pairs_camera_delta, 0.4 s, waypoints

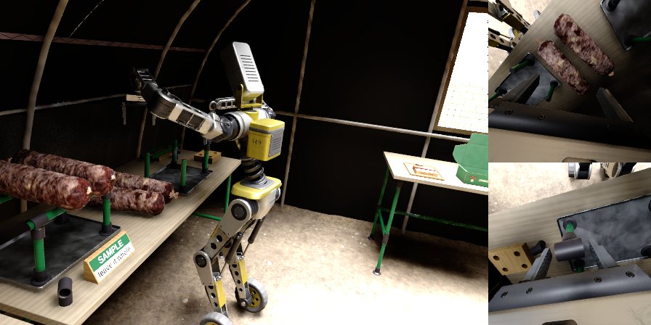R -211 -126 2058, -11 95 30, -27 26 -93, 72. L -456 -177 1544, -11 95 30, -93 1 -37, 110. Base. Camera 732, 11 -95 -30

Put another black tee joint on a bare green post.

R: position x=+6 y=-62 z=+29 rotation rx=-1.8 ry=+15.4 rz=+4.8 grip=-2 | L: position x=+0 y=+0 z=+0 rotation rx=-0.1 ry=-0.2 rz=+0.0 | base forward=+0 left=+0 turn_left=+0.0
